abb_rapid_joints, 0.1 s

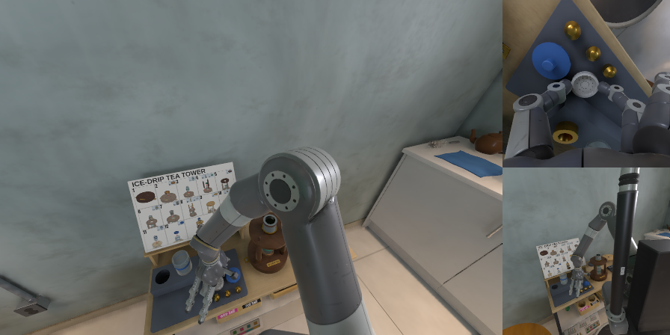R joints -27 30 28 125 -34 36 -93, 317 340 32, -2 1 -100, -93 37 2, 46, tips 0 -38 176, 30 119 162, 0 31 178, -30 119 162. Torso joints 645. Base. Camera 27 167 810, 81 9 -58, 12 -99 0
MoveAbsJ [-27.0,29.8,28.3,125.4,-33.8,35.5,-93.5], vmax, fine, tool0;
g_MoveTo 45.8;
Set_thumb [0.0,-38.0,175.5];
Set_index [30.3,119.0,161.9];
Set_middle [0.0,31.1,177.8];
Set_ring [-30.3,118.5,162.0];
Set_torso [644.8];
Set_base [0.0,0.0,0.0];

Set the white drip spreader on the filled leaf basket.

MoveAbsJ [-24.5,27.4,30.7,125.4,-31.5,38.1,-95.6], vmax, fine, tool0;
g_MoveTo 30.7;
Set_thumb [0.0,-30.4,174.8];
Set_index [30.3,111.0,167.9];
Set_middle [0.0,21.4,175.5];
Set_ring [-30.3,110.5,168.0];
Set_base [-0.1,0.0,0.0];
